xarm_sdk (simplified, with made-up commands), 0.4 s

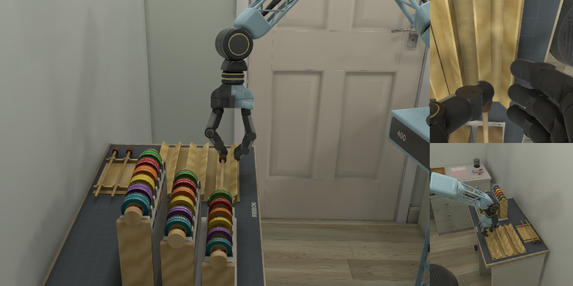R 530 -277 91, 7 24 -97, -96 27 -1, 15, tips 0 -21 176, 30 18 178, 0 18 178, -30 18 178. Base. Camera 854 928 727, -20 -87 -44, -97 23 0
arm.set_servo_cartesian([530.1, -277.0, 90.7, -179.5, 14.5, -105.3])
arm.set_gripper_position(85)
arm.move_thumb(0.0, -20.7, 176.1)
arm.move_index(30.3, 18.3, 177.9)
arm.move_middle(0.0, 17.8, 178.1)
arm.move_ring(-30.3, 18.4, 178.3)
base.move(0.0, 0.0, 0.0)

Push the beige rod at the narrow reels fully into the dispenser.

arm.set_servo_cartesian([528.4, -286.7, 86.4, -179.5, 14.6, -105.0])
arm.set_gripper_position(84)
arm.move_thumb(0.0, -20.4, 175.4)
arm.move_index(30.3, 18.5, 178.6)
arm.move_middle(0.0, 17.9, 178.0)
arm.move_ring(-30.3, 18.4, 178.5)
